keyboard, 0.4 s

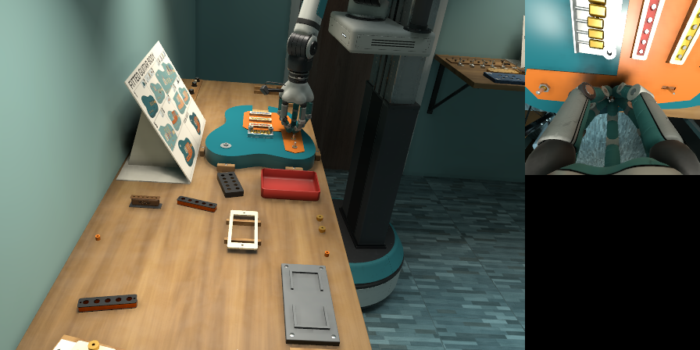R 134 537 1280, 0 100 0, 72 0 69, 9, tips 0 -14 147, 12 -5 147, 7 9 147, -7 10 146, -13 -4 146. Base. Camera 600, 4 49 87, 100 -7 0

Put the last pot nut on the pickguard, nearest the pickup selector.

> f3 s1 x9
